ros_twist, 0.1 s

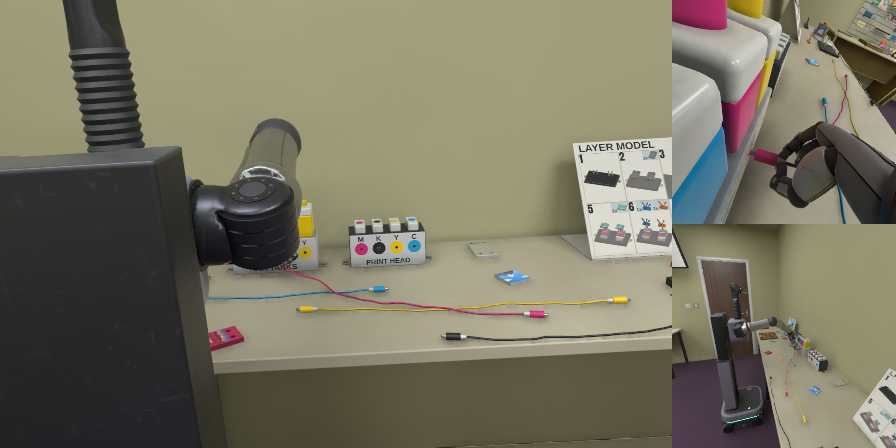R 611 -114 41, 44 1 -90, -30 -94 -16, 0, tips 12 31 90, 16 44 92, 5 38 52, -9 36 46. Base. Camera -587 -277 490, 96 2 -29, 1 -100 -6

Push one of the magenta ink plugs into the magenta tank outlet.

twist: {linear: {x: 0.033, y: 0.004, z: 0.003}, angular: {x: 0.00, y: 0.00, z: 0.00}}
gripper: {position: 0.000}
thumb: {thumb_x: -0.002, thumb_y: 0.016, thumb_z: -0.016}
index: {index_x: 0.000, index_y: -0.014, index_z: -0.015}
middle: {middle_x: 0.000, middle_y: 0.000, middle_z: 0.000}
ring: {ring_x: 0.000, ring_y: 0.000, ring_z: 0.000}
cmd_vel: {linear: {x: 0.000, y: 0.000}, angular: {z: 0.00}}
